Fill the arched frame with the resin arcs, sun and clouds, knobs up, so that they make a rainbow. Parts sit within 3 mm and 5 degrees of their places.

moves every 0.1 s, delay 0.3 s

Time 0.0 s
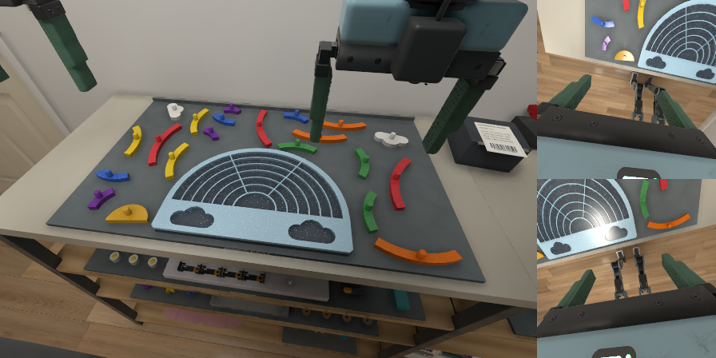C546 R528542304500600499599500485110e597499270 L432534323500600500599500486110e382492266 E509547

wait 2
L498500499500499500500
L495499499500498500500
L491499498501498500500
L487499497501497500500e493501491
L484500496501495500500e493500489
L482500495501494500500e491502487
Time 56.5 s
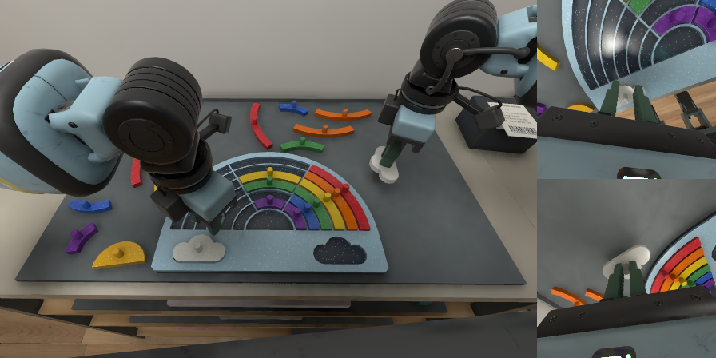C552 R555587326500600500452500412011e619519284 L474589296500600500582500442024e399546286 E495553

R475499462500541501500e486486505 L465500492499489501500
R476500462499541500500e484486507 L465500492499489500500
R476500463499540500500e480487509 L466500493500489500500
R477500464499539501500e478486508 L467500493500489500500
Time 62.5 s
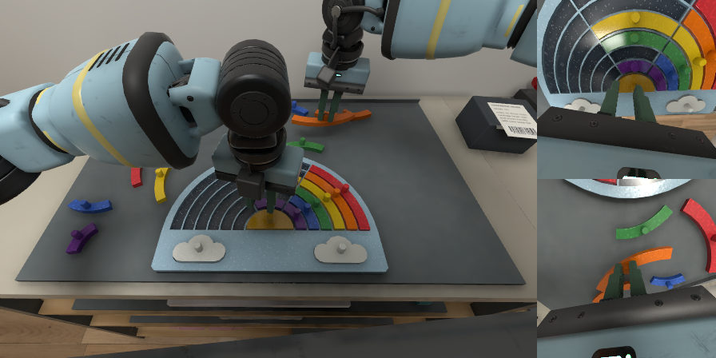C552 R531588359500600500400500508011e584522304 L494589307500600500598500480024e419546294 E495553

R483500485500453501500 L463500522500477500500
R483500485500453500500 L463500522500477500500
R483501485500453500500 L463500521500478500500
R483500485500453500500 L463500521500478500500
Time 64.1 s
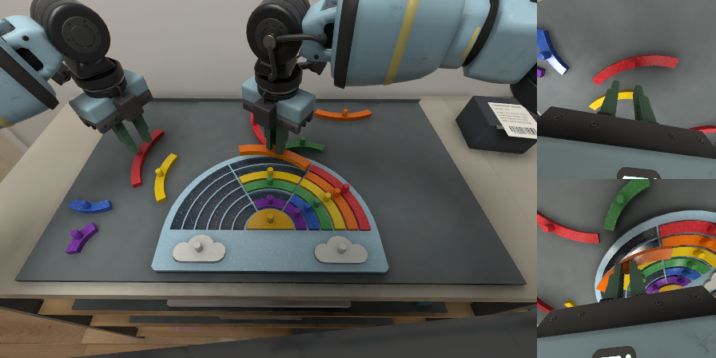C552 R503587335500600500585500447011e575525306 L434589341501600500546500589024e389545280 E495553

R499500500500498500500
hold
R500500500
hold
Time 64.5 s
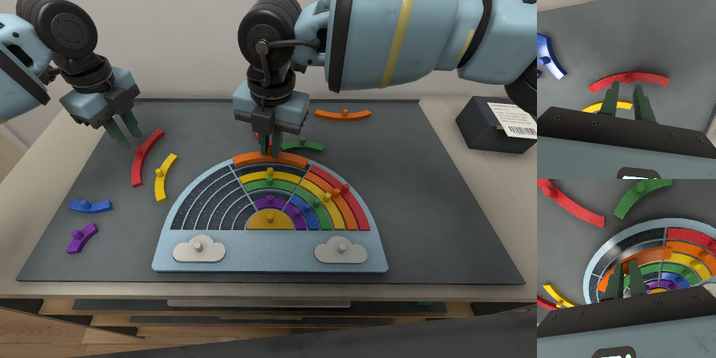C552 R501587333500600500594500466011e574525306 L429590344501600500536500593024e388545279 E495553

R502500500 L502500501 B500500501
R504500500500501500500 L504500502500501500500 B500500504
R506500500500502500500 L507500504 B500500507
R508500500500502500500 L509500505500502500500 B500499509
R510500500500502500500 L511500506500503500500 B500499512
R513500500500503500500 L514500507500503500500 B500499514
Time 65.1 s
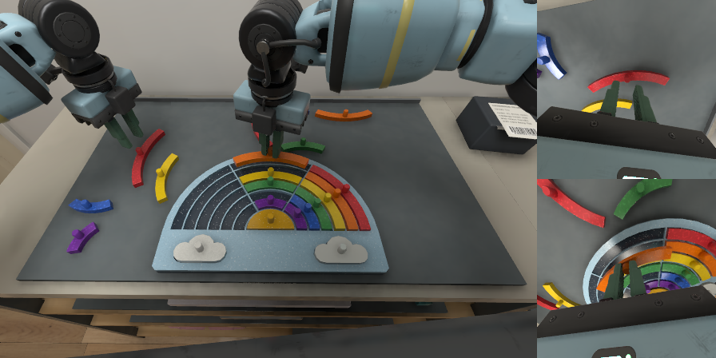C552 R502587333500600500594500466011e574525306 L430589345501600500537499593024e389545280 E495553

R514500500500503500500 L515500508500503500500 B500499516
R515500499500504500500 L517500508500504500500 B500498518
R517500499500504500500 L519500509500504500500e517495511 B500498520
R518500499500504500500 L521500509500504500500 B500498522
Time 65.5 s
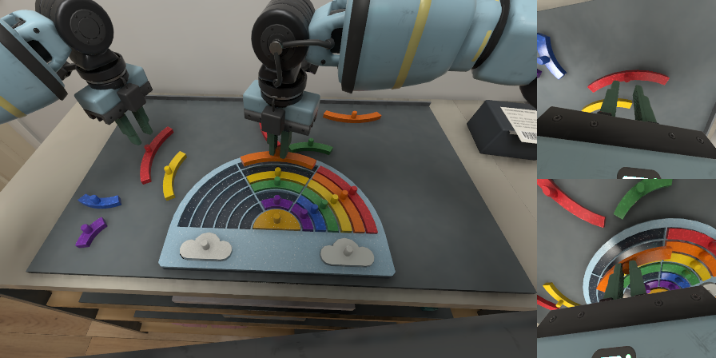C552 R506587333500600500593500463011e578525305 L434589347501600500540500591024e393545283 E495553

R519499499500504500500 L522500509500504500500 B499499522
R519499498500505500500 L522500509500505500500 B499499523
R519500497500505500500 L523500509500505500500 B500498523
R519500497500504500500 L523500509500504500500 B500498523
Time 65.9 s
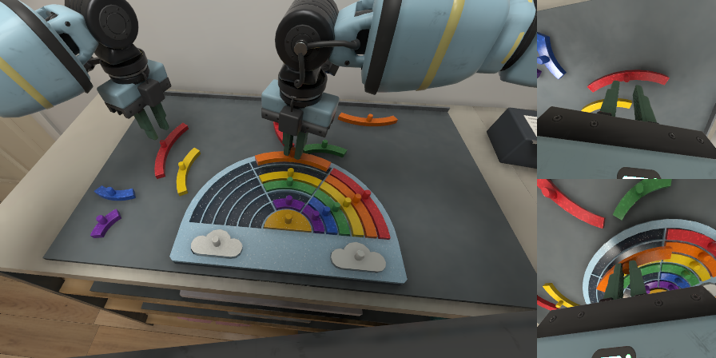C552 R514587332500600500590500457011e586525304 L444589351500600500546500589024e401543287 E495553

R519500498499504500500e517497493 L523501509500505500500 B500498523
R518500497499505500500 L522500508501505500500 B500499523
R516500496500505500500 L521500506501504500500 B500499521
R516500497500504499500 L520500505500504500500 B500499520
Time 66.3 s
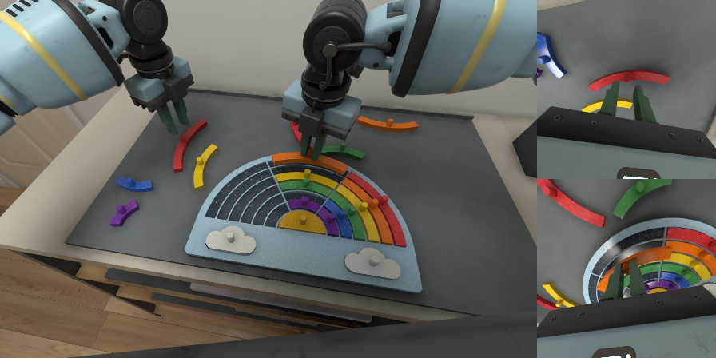C552 R523587331500600500587500450011e594525301 L454589355500600499552500585024e411543291 E495553

R516500497500503500500 L519500505500504500500 B500498518
R514500497500503500500 L517500505500503500500 B500498516
R512500497500503500500 L515500504500502500500 B500499514
R509500497500503500500 L512500503500502500500 B500499512
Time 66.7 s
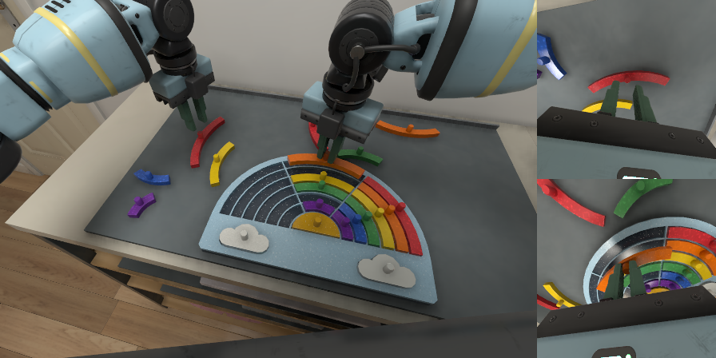C552 R529587330500600500584500445011e600525299 L462590358500600500557500582024e419543294 E495553

R507500498 L509500502500502500500 B500499510
R505500499500501500500 L506500502 B500500507
R504500499 L504500501500501500500 B500500504
hold
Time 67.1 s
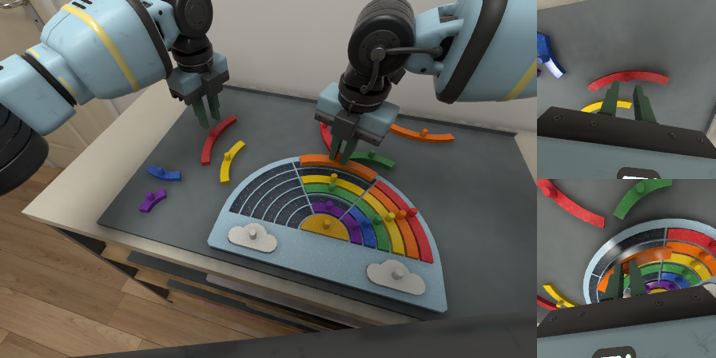C552 R535587329500600500581500441011e605525296 L469590360500600500561500579024e426542296 E495553

L500500500
hold
hold
R500501500 L500502500
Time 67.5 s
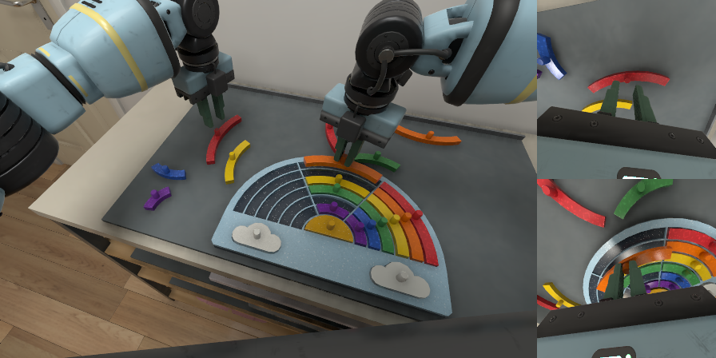C552 R536587328500600500581500441011e606525295 L470590360500600500562500579024e428542296 E495553

R500508500 L499509501
R500516500500499500500 L499518501
R500519500 L499520501
R500516500 L499517501
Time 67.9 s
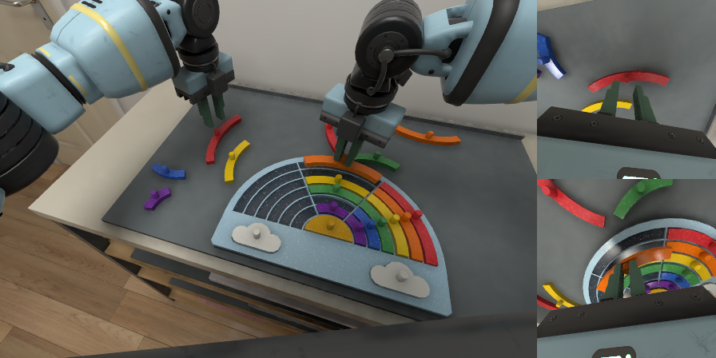C552 R536587328500600500581500441011e606525295 L470590360500600500562500579024e428542296 E495553

R500511500 L499512500
R500506500500500500513 L500508500500500500476
R500503500
hold
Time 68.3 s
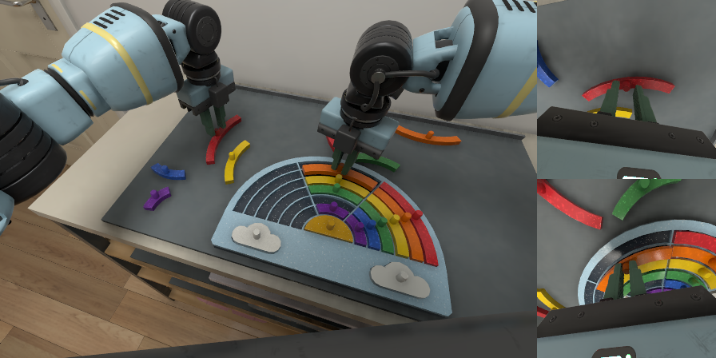C552 R536595328500600500581500442011e606529296 L469598360500600500562500579024e428547296 E495553

hold
R500498500 L500499500
R500490500 L500490500
R501482501 L501481499
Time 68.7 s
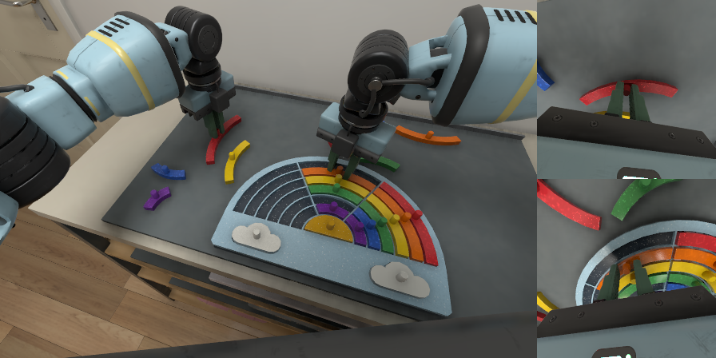C552 R536596328500600500581500442024e606530296 L469599361500600500562500579011e428547296 E495553

R504483505 L503476495501502500500
R509490512 L507478490500504500500
R516495525 L514483482500507500500
R524498537e500500500 L522488473500511501500e493495499
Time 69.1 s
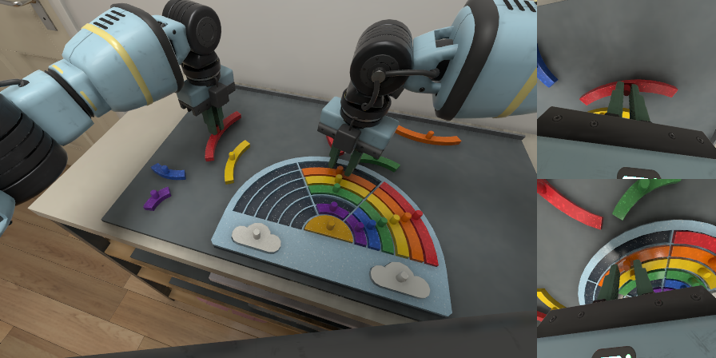C552 R536592329500600500581500442024e606528296 L470595360500600500562500579011e428545296 E495553

R531500546e498501502 L527494465500514501500e493498499
R534500552 L530498461499515500500e496502499
R535501555500501500500 L531501459499515499500e500505500
R535500554 L531500460499515500500e504504500
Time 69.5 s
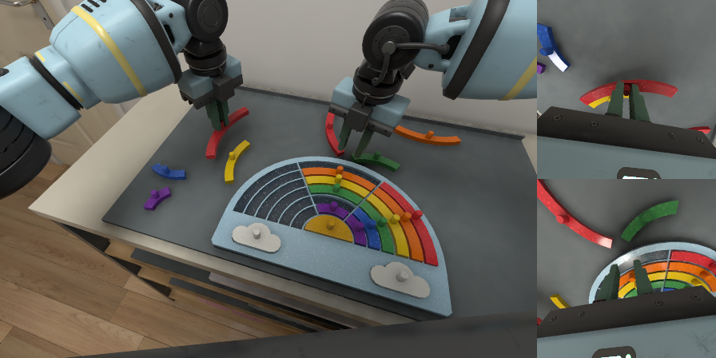C552 R543589339500600500581500442024e607528295 L476588353500600501570500571011e425543295 E495553

R532500550 L529500463500515500500e507503501
R528500542501500499500 L525500468500513500500e507503501
R519500530 L517500477499509500500e506502501
R511500519 L510500486499505500500
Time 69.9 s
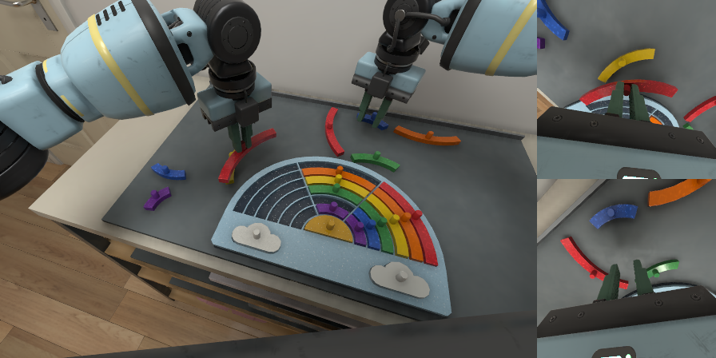C552 R558590362499600499581500441024e602530298 L489587336500600500584500554011e424544295 E495553

R505500509 L505500494
hold
L500500500
hold
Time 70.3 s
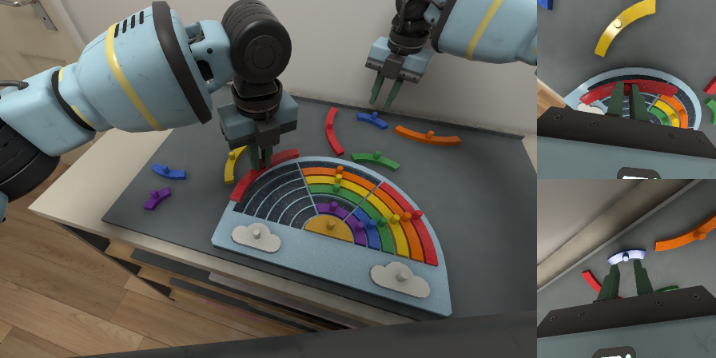C552 R566589375500600499581500441024e592532303 L497587326500600500591500541011e427545296 E495553

R499502500 L499501500
R498510499 L500508501
R498518498 L500516501500501500500
R499520499 L500519501
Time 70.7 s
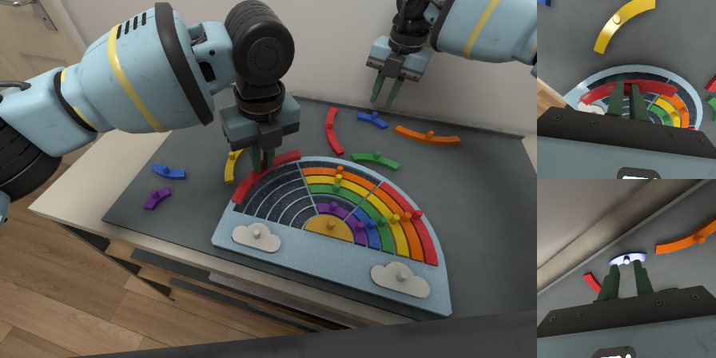C552 R567589376500600500581500441024e592532303 L497587325500600500591500541011e427545296 E495553

R500517499 L500516501
R500512500 L500511500
R500507500501500500476 L500506500500500500513
L500503500
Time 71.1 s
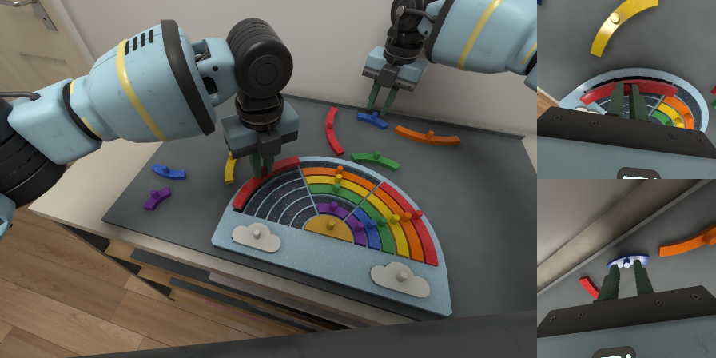C552 R566595375500600500581500441024e592535303 L497593325500600500592500540011e427548296 E495553

hold
hold
R500499500 L500498500
R500491500 L500490500
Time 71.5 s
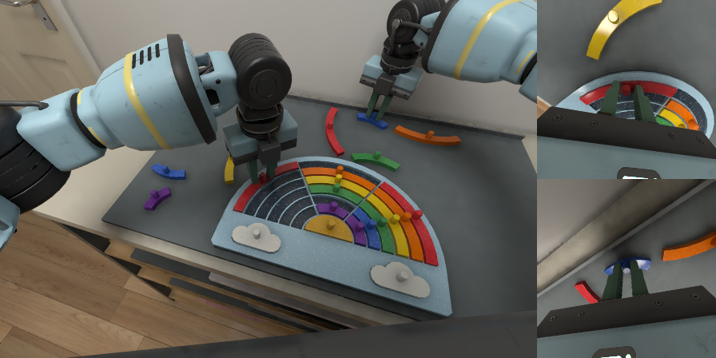C552 R566599375500600501581500441011e593536303 L497596325500600500592500540024e427550295 E495553

R500481499 L499482500
R497476494 L495484500500502500500
R492477486500498500500 L489491501500504500500
R484483473499496500500 L479496503500509500500
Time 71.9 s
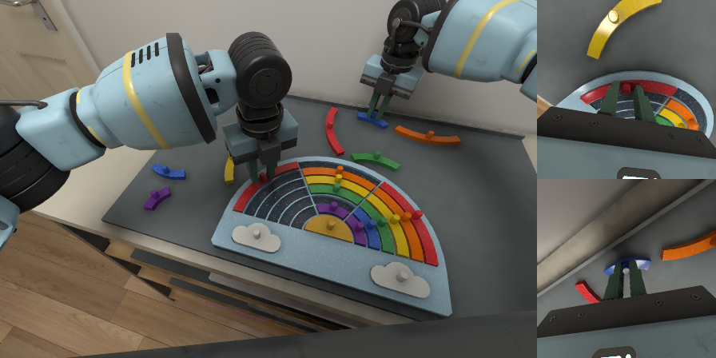C552 R566598375500600501581500441011e593536303 L497595325500600500592500540024e427549295 E495553

R478488461499494500500 L468498505500513500500e472496494
R473495452500493500500 L460500505500516500500
R469499445500492501500 L455500506500518500500
R467501442499492500500e517494490 L453501506500519500500
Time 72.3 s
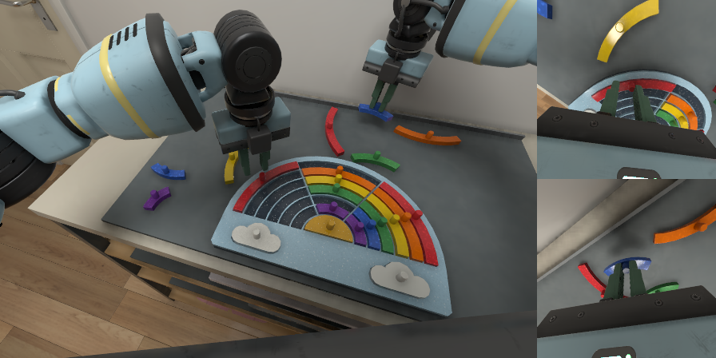C552 R561588367500600500583500444011e601529299 L491590326500600500595500531024e419546294 E495553

R467500442499492500500e509493493 L454500506500519500500
R467501442499492500500e505495496 L454500506500519500500
R467501443499491500500e501497499 L454500507500519500500
R470500448499492500500e495495502 L458500506500517500500
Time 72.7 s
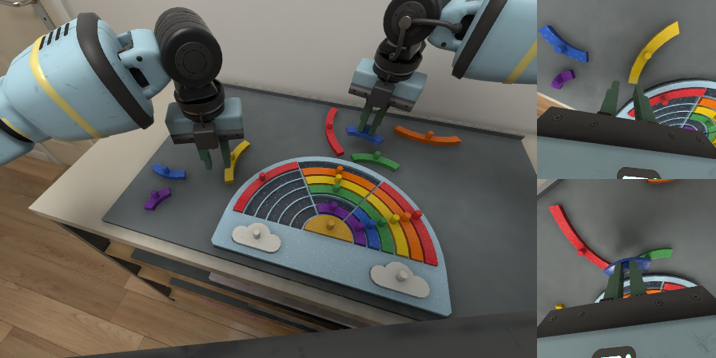C552 R550587347500600501588500453011e608528295 L474590329500600500600500508024e407546290 E495553

R474501456499494500500e492495504 L464501505500515501500
R481501469499495501500 L475500504501511501500
R489501481 L485500502500506500500
R495501491499499500500 L493500501500503500500
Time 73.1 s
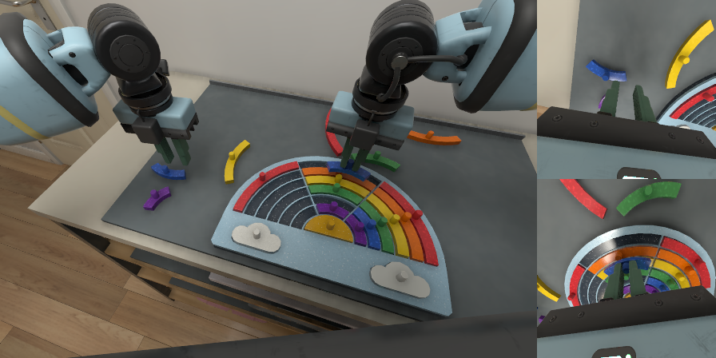C552 R537587323501600501593500464011e609525294 L454590331501600500598499481024e394546283 E495553

hold
R500500500
hold
R500501500 L501501500
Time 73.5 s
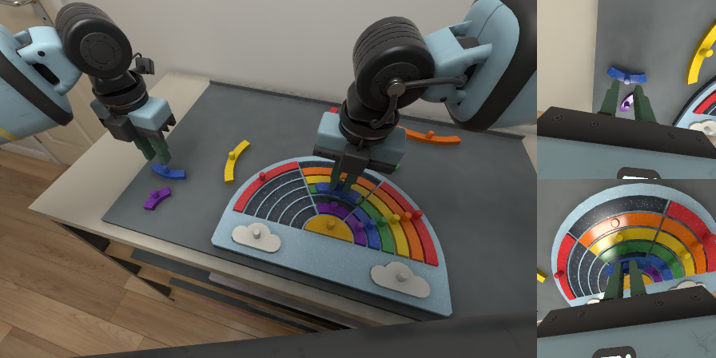C552 R531587313500600500595500468011e606524295 L446590332501600500595499470024e390546280 E495553

R499508500 L501509500
R499516500500499500500 L501518500
R500519500 L500520500
R500516500 L500517501
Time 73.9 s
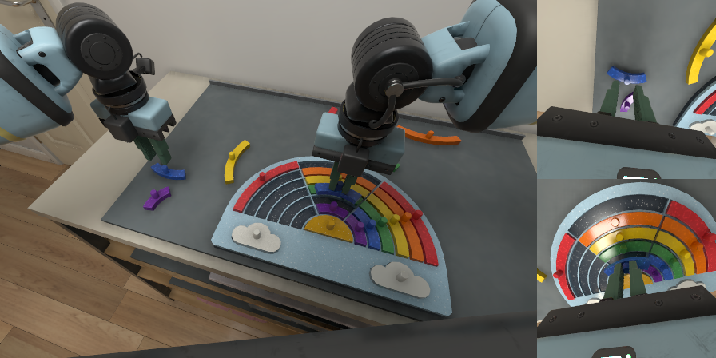C552 R531588313500600500595500468011e606524295 L447590332500600500595500470024e390546280 E495553

R500511500 L500512500e500501500
R500507500500500500513 L500507500500500500476e500499500
L500503500
hold
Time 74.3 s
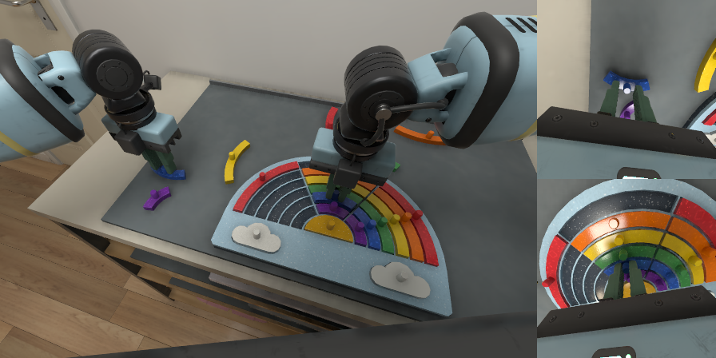C552 R531595313500600500595500469011e606528296 L447598332500600500595500470024e390550280 E495553

hold
R500498500 L500499500
R500490500 L500491500
R501482501 L501481500
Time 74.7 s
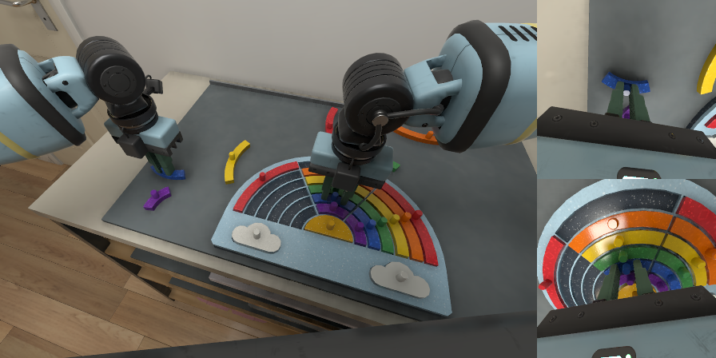C552 R531596313500600500595500469024e606529296 L447599332500600500595500470011e390550280 E495553

R505483503501501501500 L505477498500505500500
R511490508500502500500 L512478495500511501500
R523496516500503500500e514496490 L524482492500521501500
R533499524500505500500e521499486 L534488488500530500500
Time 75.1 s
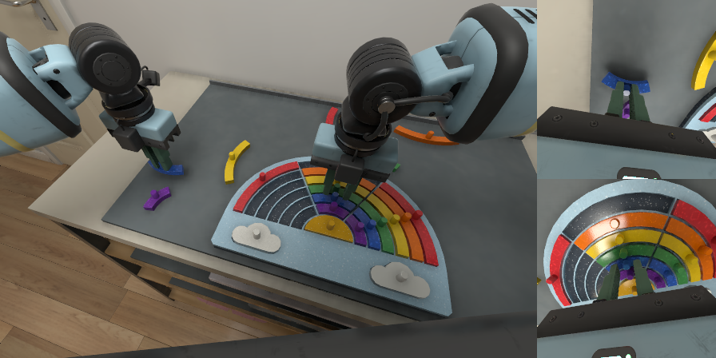C552 R531591313500600500595500469024e606527296 L447594332500600500595500469011e390548280 E495553

R541500530500506500500 L543495485500538500500
R546500533500507500500 L548499483500544500500
R549499535500507500500 L550500483500546500500e531498516
R549500535500507500500 L550500482500546500500e533497515
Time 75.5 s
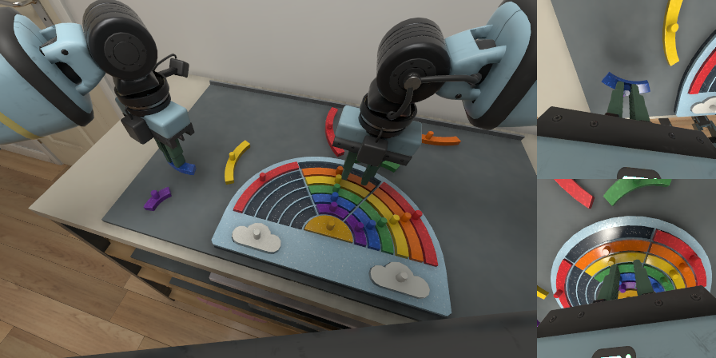C552 R542590321500600500593500463024e612526292 L458588328500600500578500438011e395545284 E495553

R549500535500507500500 L550500482500546500500e535499514
R548500535500507500500 L550500482500545500500e538498513
R548500535501508499500 L551500483500545500500e542498512
R548500535501508499500 L550500483500545499500e541499509
